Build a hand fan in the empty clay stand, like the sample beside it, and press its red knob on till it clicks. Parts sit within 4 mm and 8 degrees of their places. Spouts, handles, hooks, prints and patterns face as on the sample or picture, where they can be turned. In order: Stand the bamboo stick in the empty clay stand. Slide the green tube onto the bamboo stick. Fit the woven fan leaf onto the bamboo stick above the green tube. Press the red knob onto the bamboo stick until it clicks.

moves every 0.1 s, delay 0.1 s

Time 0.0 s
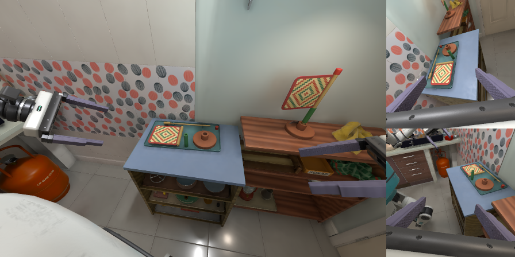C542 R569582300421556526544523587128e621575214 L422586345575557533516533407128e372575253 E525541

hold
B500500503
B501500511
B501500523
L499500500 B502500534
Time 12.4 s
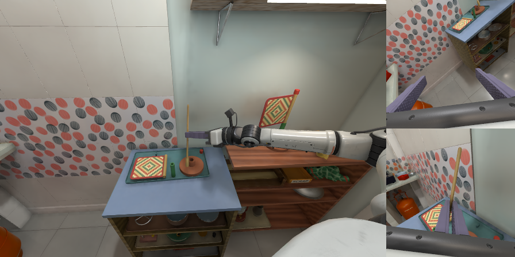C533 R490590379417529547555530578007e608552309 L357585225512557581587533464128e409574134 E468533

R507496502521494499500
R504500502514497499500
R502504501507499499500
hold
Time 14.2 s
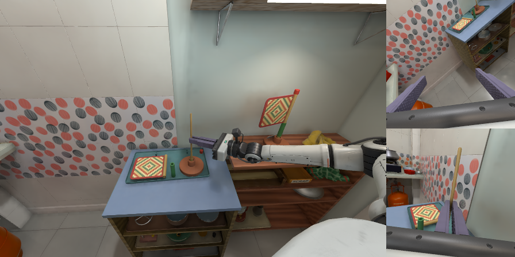C533 R493599380412512546546500589007e607559308 L357585225512557581587533464128e409574134 E468533

R500504500
hold
hold
hold
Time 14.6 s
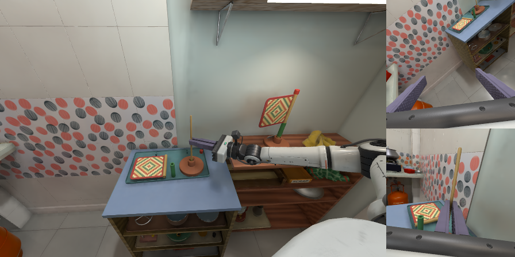C533 R493600380412512546546500589007e606559308 L357585225512557581587533464128e409574134 E468533

R500500500500500500530
hold
hold
hold
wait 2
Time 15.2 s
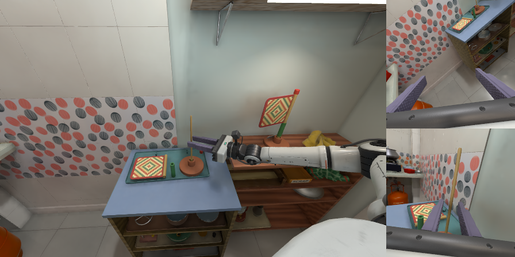C533 R493600380412512546546500589037e606559308 L357585225512557581587533464128e409574134 E468533

R502500498
R507500494
R509502487
R509506479500500501500
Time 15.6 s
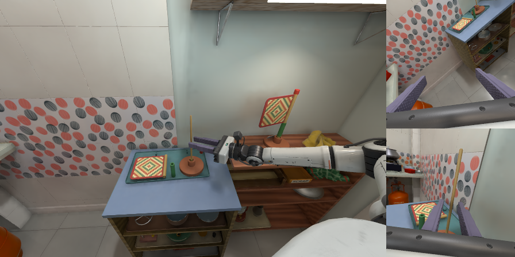C533 R496601377412512546546500589037e608557307 L357585225512557581587533464128e409574134 E468533

R503511474499501501506
R494517473499503500500
R487520475498504499500
R485522479498504498500e495517500
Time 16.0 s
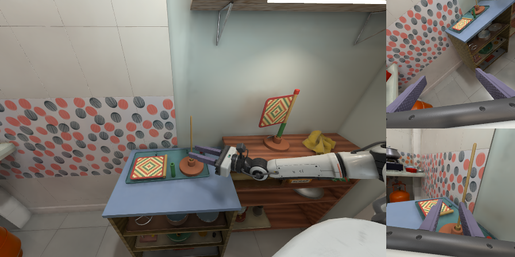C533 R495606367413512548549502587043e610558305 L357585225512557581587533464128e409574134 E468533

R484521484498504497500e493517502
R484521487498505496500
R484522489497506495500
R484524491497508494500
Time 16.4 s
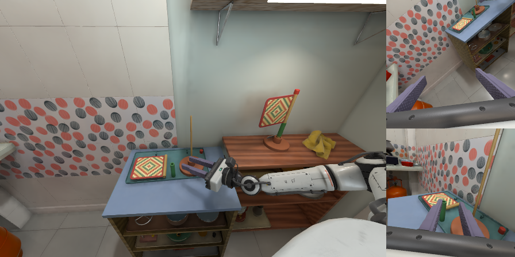C533 R487617359419519555556502583043e606569305 L357585225512557581587533464128e409574134 E468533

R484525494497509494500
R485524498496508493500
R487520502497506494500
R490513504498504496500
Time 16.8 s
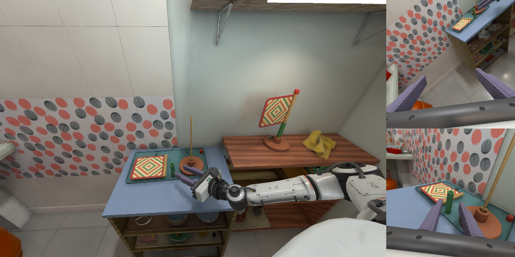C533 R481626358427528562565501576043e599576307 L357585225512557581587533464128e409574134 E468533

R493506504499502498500
hold
hold
R501500500
